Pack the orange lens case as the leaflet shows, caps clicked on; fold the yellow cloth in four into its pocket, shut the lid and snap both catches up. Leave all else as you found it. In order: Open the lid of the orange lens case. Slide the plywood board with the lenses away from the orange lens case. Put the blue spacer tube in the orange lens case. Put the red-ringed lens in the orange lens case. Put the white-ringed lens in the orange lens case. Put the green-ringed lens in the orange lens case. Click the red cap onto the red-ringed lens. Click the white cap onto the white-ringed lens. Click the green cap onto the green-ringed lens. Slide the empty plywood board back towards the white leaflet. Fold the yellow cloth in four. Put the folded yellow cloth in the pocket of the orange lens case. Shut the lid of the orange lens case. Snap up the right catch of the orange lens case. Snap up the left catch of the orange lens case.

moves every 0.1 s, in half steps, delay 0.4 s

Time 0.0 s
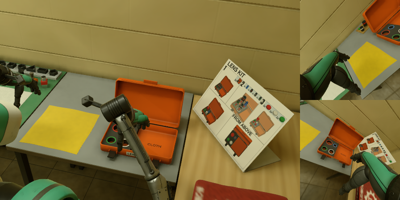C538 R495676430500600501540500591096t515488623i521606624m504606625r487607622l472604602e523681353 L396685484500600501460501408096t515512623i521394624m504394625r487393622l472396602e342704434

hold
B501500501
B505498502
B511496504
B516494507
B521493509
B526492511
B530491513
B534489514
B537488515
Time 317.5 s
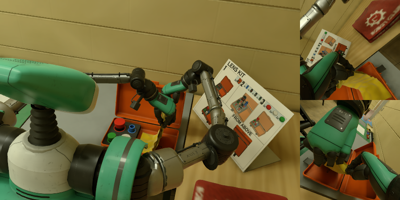C538 R535699491499600497404500527000t513546623i521547624m505553627r487547622l472549609e562664408 L529698468504599516403500524000t513460625i521450625m507449626r487453622l472451610e420655465

R536534488504500499500 L536532488
R523520492 L523520492
hold
R500498500
L498498501
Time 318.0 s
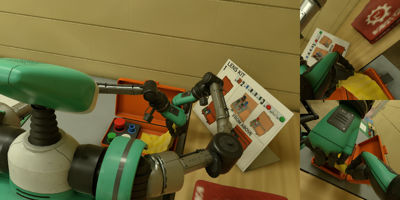C538 R546709488500600500404500527000t513546623i521547624m505553627r487547622l472549609e564667403 L540708465504599516403500524000t513460625i521450625m507449626r487453622l472451610e431659460

hold
R500500500
hold
hold
hold
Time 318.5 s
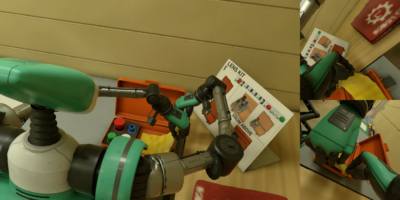C538 R547709488500600500404500527000t513546623i521547624m505553627r487547622l472549609e564667403 L541709465504599516403500524000t513460625i521450625m507449626r487453622l472451610e432659459

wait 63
R484510500502500499500e503498495 L485512500502500499500
R467522500e502502493 L469522502504500499500
R457526501503500497500 L456524505503500497500
R453522504505500495500 L452522506503502495500
R452518504504500493500 L452520506502502493500
R450518505502500493500 L452518506502502491500e440530522
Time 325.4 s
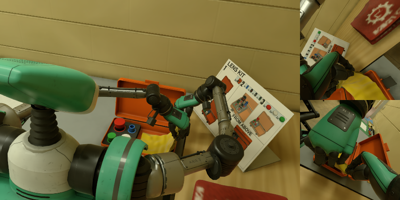C538 R545711488500600501404500527000t513546623i521547624m505553627r487547622l472549609e564667402 L539711465505598518403500524000t513460625i521450625m507449626r487453622l472451610e429660461

R452520506502500493500 L453520508502502491500e441534518
R454520508502500493500 L454522508500502494500
R456520507504500493500 L456522507500502494500
R458522505504500493500 L458524507500502494500
R462524506502500493500 L463524508
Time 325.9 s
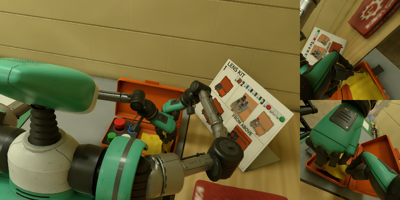C538 R533717489505600503404504527000t513546623i521547624m505553627r487547622l472549609e564669402 L527716467511597520403505526000t513460625i521450625m507449626r487453622l472451610e414665467

R466524505500500494500 L467524507501500496500
R468524504 L470522506500502494500
R472522503499502496500 L472524503
R478522504499502496500 L476524504499500498500
R482520503501500496500 L480522503501500498500
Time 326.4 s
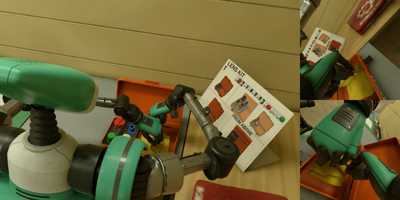C538 R523722491512599506404510527000t513546623i521547624m505553627r487547622l472549609e562671405 L517722469516597521404510527000t513460625i521450625m507449626r487453622l472451610e404669469

R486520504 L486520502
R490518503 L490518503
R496512501 L496510501
L498504501
hold
